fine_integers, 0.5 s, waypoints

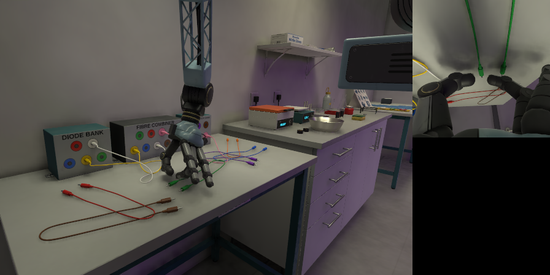R 607 212 28, -3 43 -90, -99 8 7, 23, tips 0 -24 158, 30 124 157, 0 22 160, -30 125 157. Camera 68 702 330, 62 -74 -24, -76 -65 2
60700,21206,2830,-18949,20970,5022,2317,0,-2432,15765,3034,12433,15722,0,2215,16031,-3034,12479,15691

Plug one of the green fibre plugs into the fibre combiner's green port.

60413,21437,709,-18951,20919,4902,2301,0,-2483,15815,3034,12421,15757,0,2238,16040,-3034,12440,15775
